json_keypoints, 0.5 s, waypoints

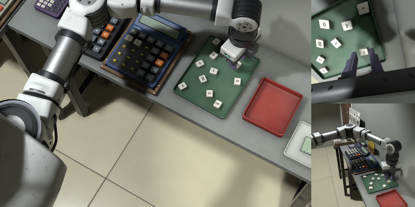R 769 -222 35, -1 0 -100, 100 -10 -1, 27. Camera 162 -487 1278, 28 28 -92, 59 -81 -6
{"arm": {"points": [770.1, -222.3, 155.4, 745.3, -219.5, 35.7, 792.1, -224.0, 35.1]}}

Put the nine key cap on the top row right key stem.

{"arm": {"points": [771.3, -222.7, 145.8, 746.6, -219.9, 26.1, 793.3, -224.4, 25.5]}}
